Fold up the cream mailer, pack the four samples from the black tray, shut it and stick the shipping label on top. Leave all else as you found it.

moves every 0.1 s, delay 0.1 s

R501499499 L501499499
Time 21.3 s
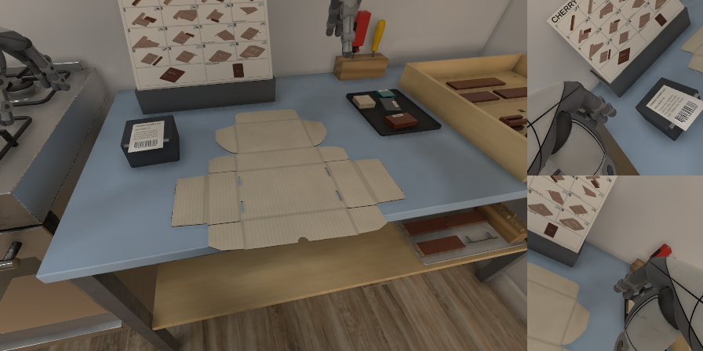C545 R536537381500600500506500600104t509490633i525612635m507613635r489613631e606514314 L401554352500600500494500400104t509510633i525388635m507387635r489387631e351547267

R501498499 L501497499
R501494499e499496501 L501494498e500495501
R501489498e499491501 L501489498e500490501
R501484498e499486501 L501484498e500486501
R501480498e499482501 L500479499e501482502
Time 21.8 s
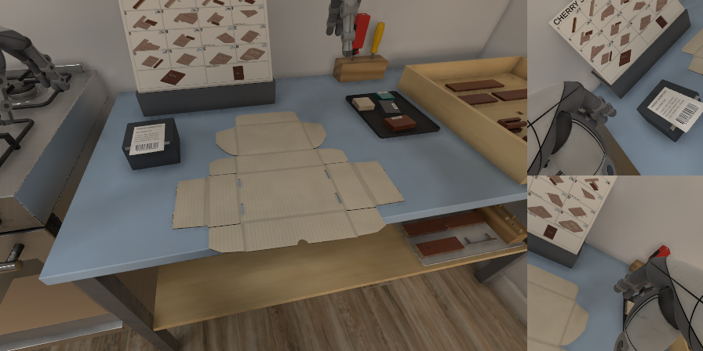C545 R536537381500600500506500600104t509490633i525612635m507613635r489613631e606513313 L401553352500600500494500400104t509510633i525388635m507387635r489387631e351547267

R501475499e498479501 L500475499e501478502
R501475499e498479501 L501475499e501477503
R501476499e498479501 L501476498e501478502
R501478499e499480501 L501477498e501479502
R501479498e499481501 L501478498e500480502
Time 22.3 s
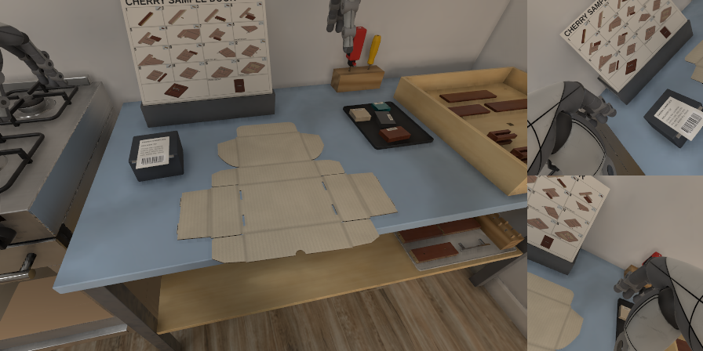C545 R536535381500600500506500600104t509490633i525612635m507613635r489613631e606514313 L401552352500600500494500400104t509510633i525388635m507387635r489387631e351547267

R501480498e499482501 L501479499e500481502
R502480499e499482501 L501480499e500481502
R502481499e499482501 L501481499e500482501
R501481499e499482501 L501481498e500482501
R501481498e499482501 L501480498e500482502
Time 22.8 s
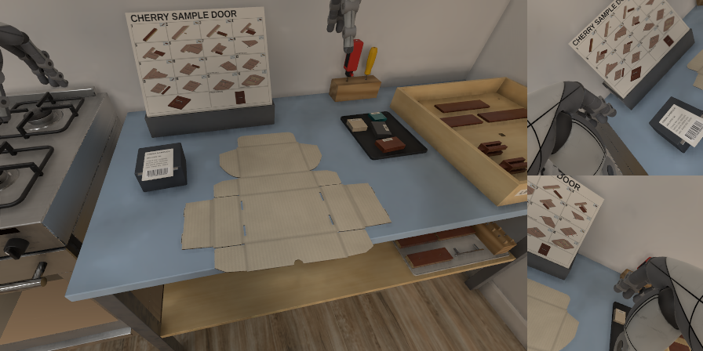C545 R536535381500600500506500600104t509490633i525612635m507613635r489613631e606514313 L401552352500600500494500400104t509510633i525388635m507387635r489387631e351547267

R501480498e499482502 L501480498e500482502
R501477499e499480502 L501477499e501479502
R501476499e498478501 L501476499e501477502
R501478498e499480501 L501478498e500479502
R501478498e499480501 L501478498e500480502
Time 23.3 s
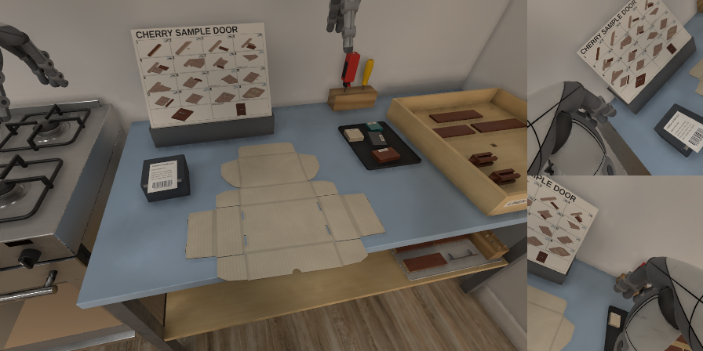C545 R536535381500600500506500600104t509490633i525612635m507613635r489613631e606513313 L401552352500600500494500400104t509510633i525388635m507387635r489387631e351546267

R501478499e499480501 L501477498e500479502
R501479499e499481501 L500479498e500480502
R502480499e499481501 L500479499e500480502
R501479499e499481501 L501479499e501480502
R501480498e499482501 L501479498e501481502
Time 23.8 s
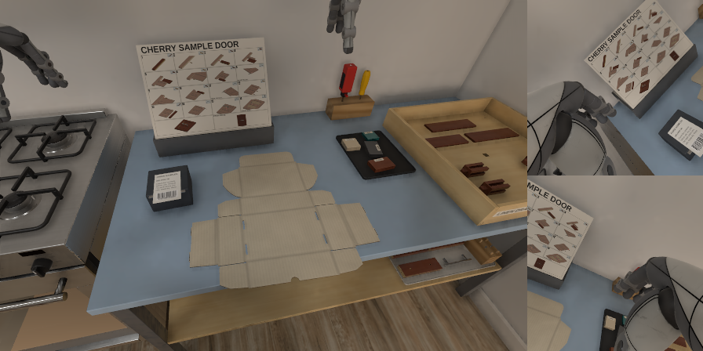C545 R536535381500600500506500600104t509490633i525612635m507613635r489613631e606513313 L401552352500600500494500400104t509510633i525388635m507387635r489387631e351546267

R501480498e499482501 L501480498e500481502
R501481498e499482501 L501481498e500482502
R501484499e500484502 L501484498e500484501
R502490499e500489502 L501489498e500489501
R501495499 L501494499
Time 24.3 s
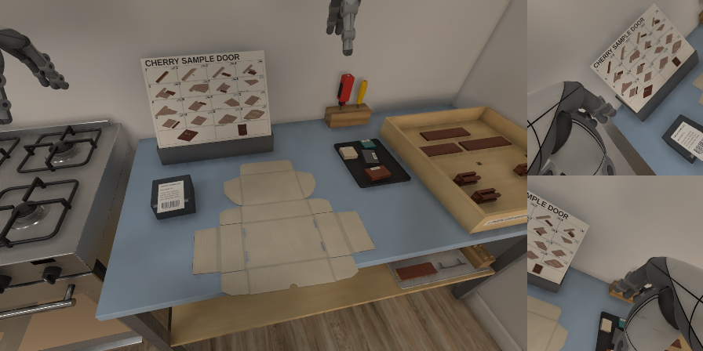C544 R536537381500600500506500600104t509490633i525612635m507613635r489613631e606514313 L401553352500600500494500400104t509510633i525388635m507387635r489387631e351548267

L501498499
hold
R501498498
hold
hold
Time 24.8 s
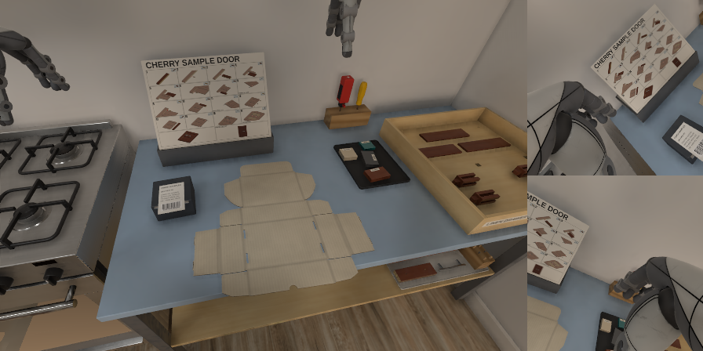C545 R536537381500600500506500600104t509490633i525612635m507613635r489613631e606513313 L401553352500600500494500400104t509510633i525388635m507387635r489387631e351547267

B500494504
B500482513
B500467524
B500454533
B500445539
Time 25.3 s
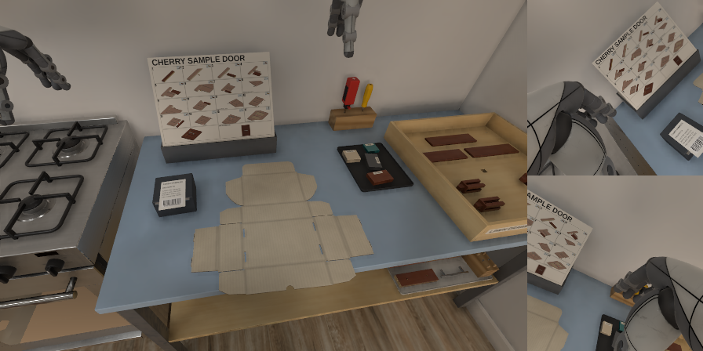C545 R537537380501600500506500600104t509490633i525612635m507613635r489613631e608513311 L402554352501600500494500400104t509510633i525388635m507387635r489387631e351547269

B501440542
B501441541
B501448537
B500457531
B500470522
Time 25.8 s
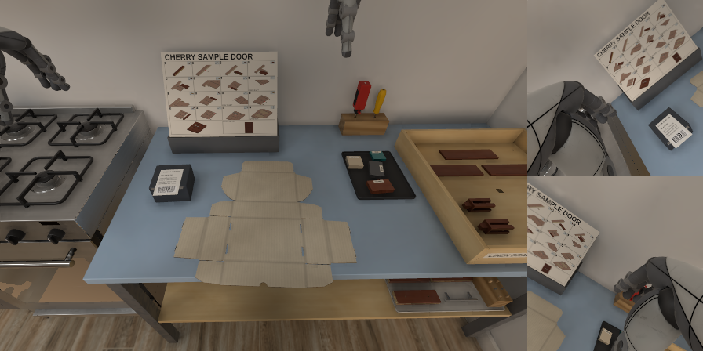C544 R535537381500600500506500600104t509490633i525612635m507613635r489613631e604513313 L401553352500600500494500400104t509510633i525388635m507387635r489387631e348547269

B500485511
hold
hold
hold
hold
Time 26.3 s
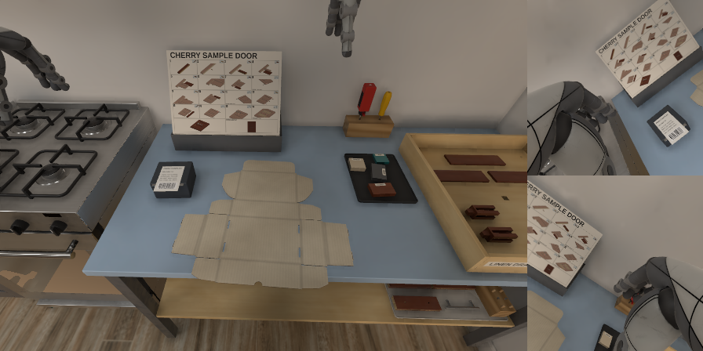C545 R536537381500600500506500600104t509490633i525612635m507613635r489613631e607513313 L401554352500600500494500400104t509510633i525388635m507387635r489387631e351547267

hold
R504499498
Li499500500m500503500
Li497500500m499521497r499514501
Li494500500m499551481r499542493
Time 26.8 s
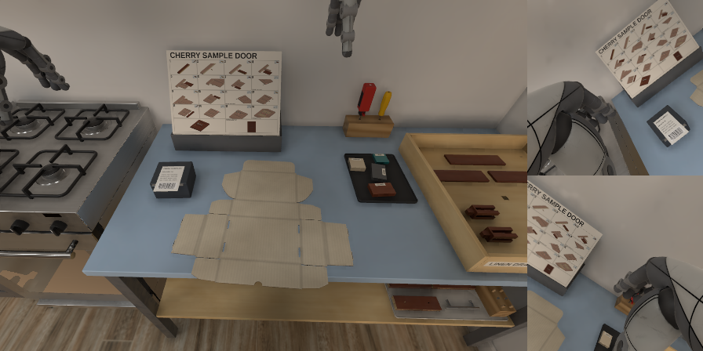C545 R536537381500600500506500600104t509490633i525612635m507613635r489613631e606513313 L401553352500600500494500400104t509510633i524387635m506389635r489387631e351547267

Li493500500m500559454r500565465
Lm501541451r501554446
Lm501515465r502527452
hold
Lr501501492
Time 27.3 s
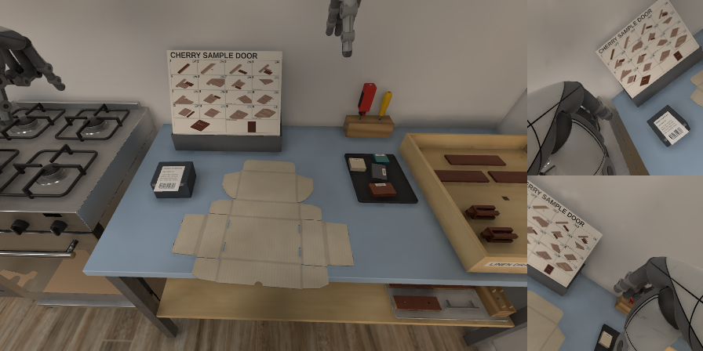C545 R536537381500600500506500600104t509490633i525612635m507613635r489613631e606513313 L401553352500600500494500400073t509510633i517389635m506453581r489458576e351547267

Lr500499495
Ri499500500m500497500
Ri497500500m499479497r499486501
Ri494500500m499449481r499458493
Ri493500499m500441454r500435464
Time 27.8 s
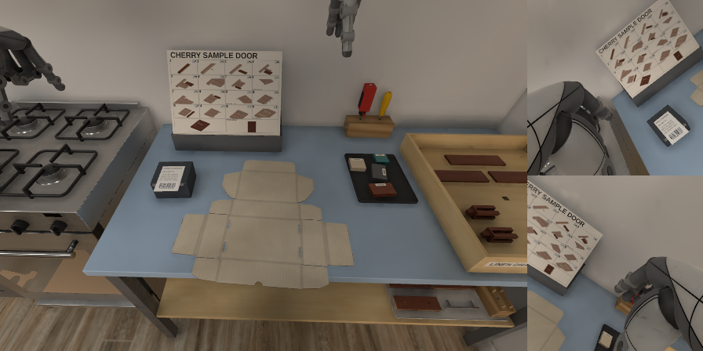C545 R536537381500600500506500600100t509490633i523612635m506599634r488605632e606513313 L401553352500600500494500400073t509510633i517389635m506453581r489457571e351547267

Rm501459451r501448445
Rm501485465r502474453
Rm501497487
Rm500499496r501499493
Rr500500495
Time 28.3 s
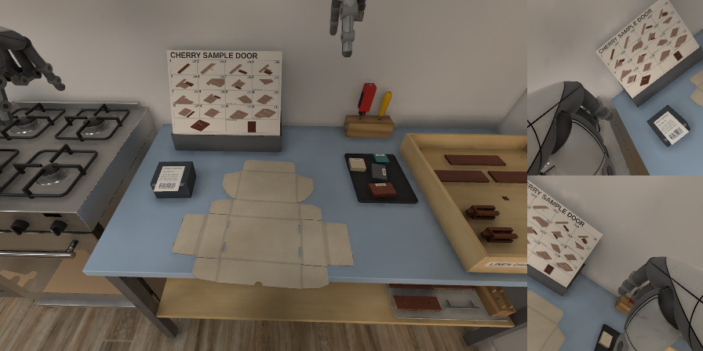C545 R536537381500600500506500600074t509490633i517612634m507547581r489543576e606513313 L401553352500600500494500400073t509510633i517389635m506453581r489457571e351547267

Rm500500499
hold
Rr500500499
hold
R501500498
R499501497500499502500
R496503496498498504500
